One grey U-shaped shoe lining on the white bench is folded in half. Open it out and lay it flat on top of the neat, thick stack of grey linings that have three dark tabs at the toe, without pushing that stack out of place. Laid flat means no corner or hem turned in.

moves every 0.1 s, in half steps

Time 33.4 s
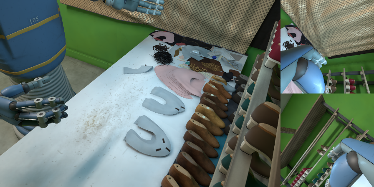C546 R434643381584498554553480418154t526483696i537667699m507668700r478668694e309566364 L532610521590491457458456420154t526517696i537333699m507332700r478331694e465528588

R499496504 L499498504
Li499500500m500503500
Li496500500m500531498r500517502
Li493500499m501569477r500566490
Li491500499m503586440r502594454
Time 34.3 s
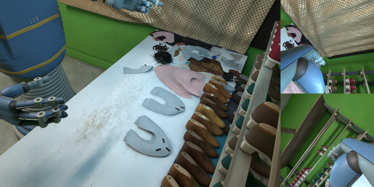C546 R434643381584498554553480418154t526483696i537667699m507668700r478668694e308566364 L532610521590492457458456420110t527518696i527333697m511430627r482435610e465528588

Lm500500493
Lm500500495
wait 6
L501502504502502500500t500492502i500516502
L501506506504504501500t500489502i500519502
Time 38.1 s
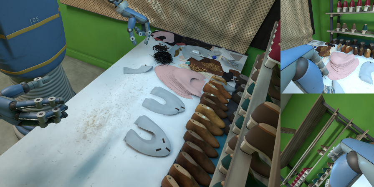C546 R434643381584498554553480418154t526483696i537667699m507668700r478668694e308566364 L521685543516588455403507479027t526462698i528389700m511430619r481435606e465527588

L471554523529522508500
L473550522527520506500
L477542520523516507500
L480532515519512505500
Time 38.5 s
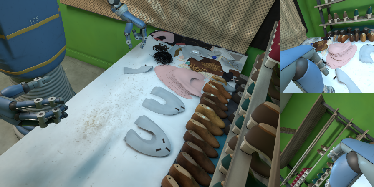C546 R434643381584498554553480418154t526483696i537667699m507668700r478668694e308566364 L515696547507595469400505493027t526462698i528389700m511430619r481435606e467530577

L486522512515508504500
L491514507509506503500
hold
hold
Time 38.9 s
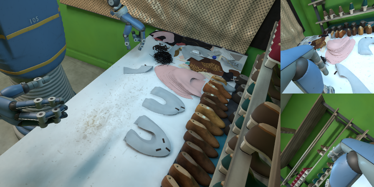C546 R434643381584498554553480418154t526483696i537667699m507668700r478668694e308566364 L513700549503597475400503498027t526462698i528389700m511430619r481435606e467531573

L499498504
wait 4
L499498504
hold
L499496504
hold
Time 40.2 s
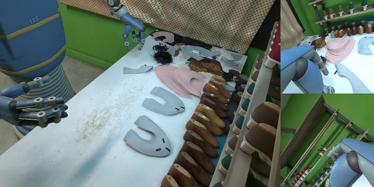C546 R434643381584498554553480418154t526483696i537667699m507668700r478668694e308566364 L513700549503597476400503498027t526462698i528389700m511430619r481435606e467531572

L498520458510498502500
L497528440514498502500
L495532426518498501500
L492536420521498503500
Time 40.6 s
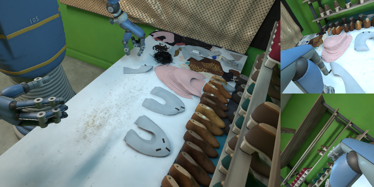C546 R434643381584498554553480418154t526483696i537667699m507668700r478668694e308566364 L513706538502599486400501497027t526462698i528389700m511430619r481435606e462535551

L493536418521496503500
L494536420519498503500e424550350
L494538432516498502500e444552385
L496540448512500500500e467550420
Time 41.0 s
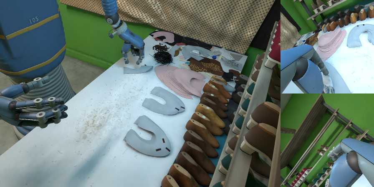C546 R434643381584498554553480418154t526483696i537667699m507668700r478668694e309566364 L511713524499600498400499494027t526462698i528389700m511430619r481435606e450542524

L495540470e498544458
L498536488502500500500e523536488
L500526500500500498500e534526509
L500520502e534520513
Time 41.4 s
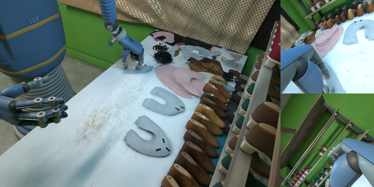C546 R434643381584498554553480418154t526483696i537667699m507668700r478668694e308566364 L511720521499600500400499494027t526462698i528389700m511430619r481435606e451549520

L498514502e524516509
L500508502
hold
hold
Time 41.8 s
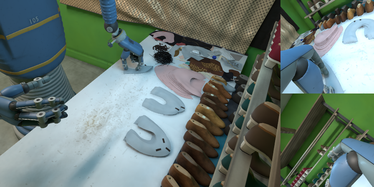C546 R434643381584498554553480418154t526483696i537667699m507668700r478668694e308566364 L511722521500600500400500494027t526462698i528389700m511430619r481435606e454550521

hold
L499500504
L499504504
L498506502
L500504502
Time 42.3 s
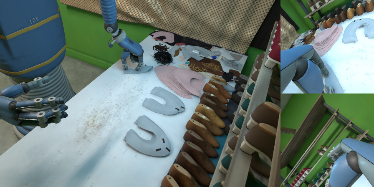C546 R434643381584498554553480418154t526483696i537667699m507668700r478668694e308566364 L511723521500600500400500494027t526462698i528389700m511430619r481435606e455551522

L498504502
hold
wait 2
Lt500493500i500505500
L498504502
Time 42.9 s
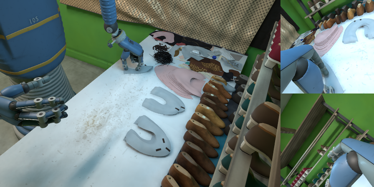C546 R434643381584498554553480418154t526483696i537667699m507668700r478668694e309566364 L511723521500600500400500494024t526460698i527390700m511430619r481435606e455551521

Lt500493500
Lt500494500i501506500
Lt500495500i501506500
Lt500495500i501506500
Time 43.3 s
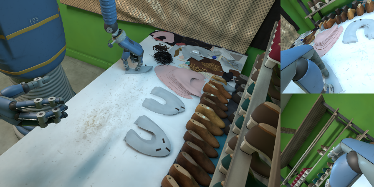C546 R434643381584498554553480418154t526483696i537667699m507668700r478668694e309566364 L511723521500600500400500494015t526453698i528394700m511430619r481435606e455551521

L496506503t500495500i501507500
Lt500494500i500502500
Lt500494499
Lt500494499i500500499
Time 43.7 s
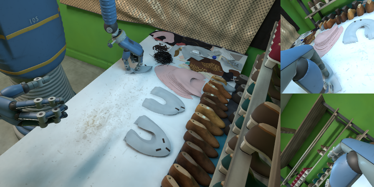C546 R434643381584498554553480418154t526483696i537667699m507668700r478668694e309566364 L512723521501600500400501494009t526448698i528396701m511430619r481435606e455551521

L496506503t500494499
Lt500496500
Lt500497500
Lt500497500
Lt500496500
Lt500496500
Lt500495500
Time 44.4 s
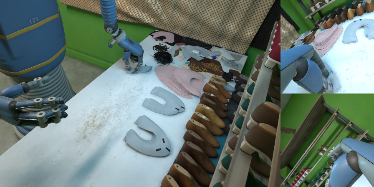C546 R434643381584498554553480418154t526483696i537667699m507668700r478668694e309566364 L511723521500600500400500494003t526442698i528396700m511430620r481435606e455551521

Lt500495500
Lt500494499
Lt500498499
Lt502488496i502512497m500500498r500500498
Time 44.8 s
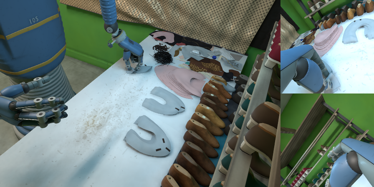C546 R434643381584498554553480418154t526483696i537667699m507668700r478668694e309566364 L511723521500600500400500494000t526439698i528396700m511430620r481435606e455551521

Lt503476491i504524493m500501495r500500495
Lt504468487i505532489
Lm500501495r500500495
Lt505476490i504525491m500500495r500500495
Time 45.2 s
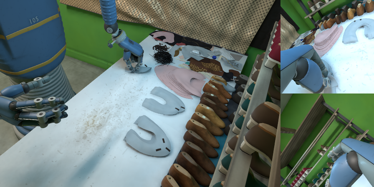C546 R434643381584498554553480418154t526483696i537667699m507668700r478668694e309566364 L511723521500600500400500494000t525430695i529404698m511431615r481435602e455551521

Lm500500495
Lm500500495r500499496
L498498502t505476490m500500495r500499496
L498492502m500500495r500499496
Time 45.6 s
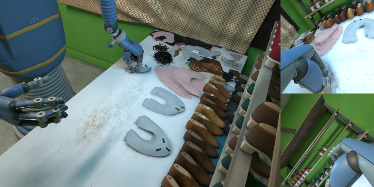C546 R434643381584498554553480418154t526483696i537667699m507668700r478668694e309566364 L511723521500600500400500494000t525430695i530404698m511431609r481435596e455551521

L498482502m500500495r500499496
L498470502m500499496r500499497
L498460502r500498497
L501454504500502500500m500498498r500498498
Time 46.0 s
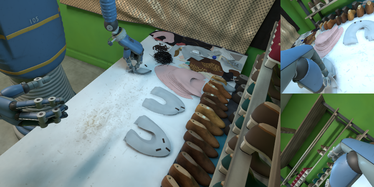C546 R434643381584498554553480418154t526483696i537667699m507668700r478668694e308566364 L511719521500600500400500494000t525430695i530404698m511430603r481433591e452547522

L507448503499506496500
L515444504499508494500
L519438505501510494500
L523434505501512494500
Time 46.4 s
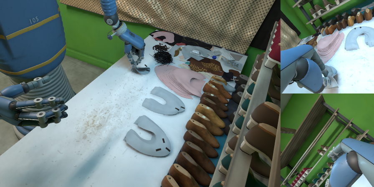C546 R434643381584498554553480418154t526483696i537667699m507668700r478668694e308566364 L513709521503600500400503499000t525430695i530404698m511428602r481432590e448540526

L523434505499514492500
L521440505499514492500
L517454505499510494500i504525491
L512468502499506496500
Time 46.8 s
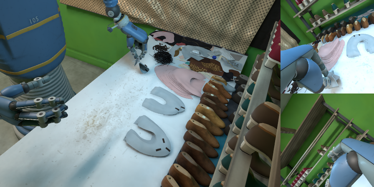C546 R434643381584498554553480418154t526483696i537667699m507668700r478668694e308566364 L518698522508600500401508507000t525430695i530404698m511428601r481432590e446532533

L504482501
hold
hold
hold
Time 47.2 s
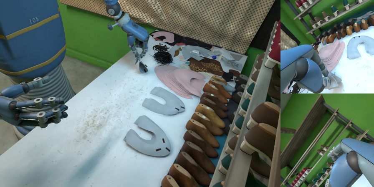C546 R434643381584498554553480418154t526483696i537667699m507668700r478668694e308566364 L518696521508600500401508508000t525430695i529404698m511428601r481432590e445530534

hold
hold
L500492502500502498500
L500484502
L498472500499504496500
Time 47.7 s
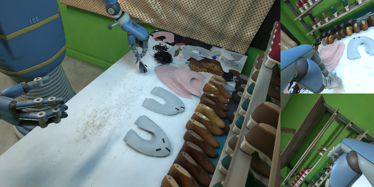C546 R434643381584498554553480418154t526483696i537667699m507668700r478668694e308566364 L519694521509600499401509509000t525430695i529404698m511428601r481432590e444530534

L498460500499506496500
L498444498497510494500
L496432499497512492500
L497424496497512490500
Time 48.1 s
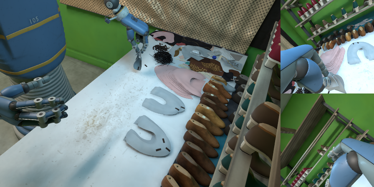C546 R434643381584498554553480418154t526483696i537667699m507668700r478668694e308566364 L518684520514599498402514515000t525430695i529404698m511428601r481432590e440523539

L495422495498512490500
L498424484497514490500
L496430474497514492500
L498438460493516493500
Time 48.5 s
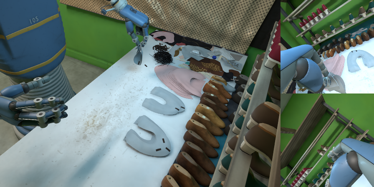C546 R434643381584498554553480418154t526483696i537667699m507668700r478668694e308566364 L518670517520598495405520523000t525430695i529404698m511428601r481432590e431515546

L500446445493516491500
L500454431491516491500
L499462425489516492500
L497470430489516494500
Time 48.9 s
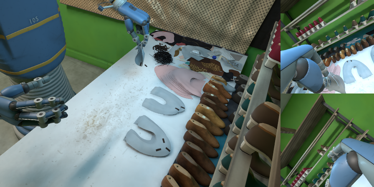C546 R434643381584498554553480418154t526483696i537667699m507668700r478668694e309566364 L518662503524596487409527531000t526430695i529404698m511428601r481432590e428512549

L497476444491512493500t504476490
L500482460493510495500
L498488476493506497500
L498494490
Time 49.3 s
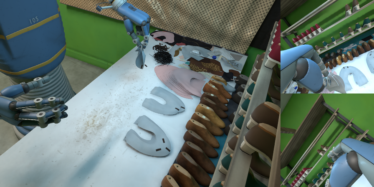C546 R434643381584498554553480418154t526483696i537667699m507668700r478668694e309566364 L518659495526595483412531535000t526429695i529404698m511428601r481432590e428512549

hold
hold
hold
hold
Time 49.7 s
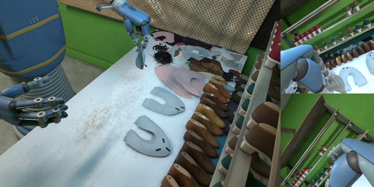C546 R434643381584498554553480418154t526483696i537667699m507668700r478668694e309566364 L518660495526595482412531535000t526429695i529404698m511428601r481432590e429512550

hold
hold
hold
hold
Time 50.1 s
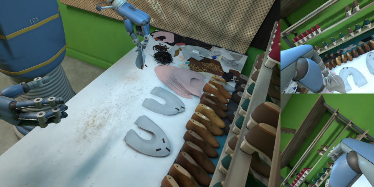C546 R434643381584498554553480418154t526483696i537667699m507668700r478668694e308566364 L518660495526595482412531535000t526429695i529404698m511428601r481432590e429512550

hold
Rm500499500
Ri497500500m500481501r500490501
Ri493500499m501432480r500449496
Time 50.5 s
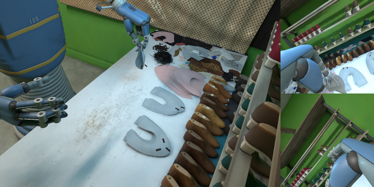C546 R434643381584498554553480418154t526483696i536667698m507663700r478666694e308566364 L518660495526595482412531535000t526429695i529404698m511428601r481432590e429512550

Ri491500499m503409442r502404458
Ri493500499m503429430r503414426
Rm503470447r503453422
Rr502490453
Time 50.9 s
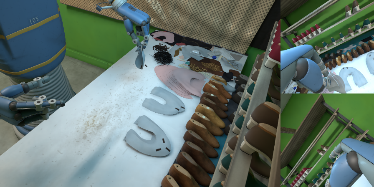C546 R434643381584498554553480418110t526482696i527666697m510570628r481565616e308566364 L518660495526595482412531535000t526429695i529404698m511428601r481432590e429512550

Rm500498490
Rm500500493
hold
Rr500500499
hold
Rt500502501i499494502
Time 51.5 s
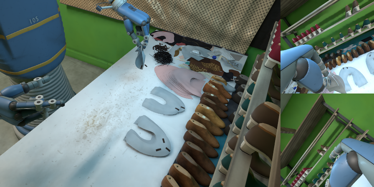C546 R434643381584498554553480418110t526482696i527666697m511570620r482564607e309566364 L518660495526595482412531535000t526429695i529404698m511428601r481432590e429512550

R501498506t500510502i499482502 L498498500
R503498508t500511502i500481502 L498498498500502500500
R508502513t500512501i500487500 L497498492
R513506518500498502500t500511500i500489500 L494496489500502500500
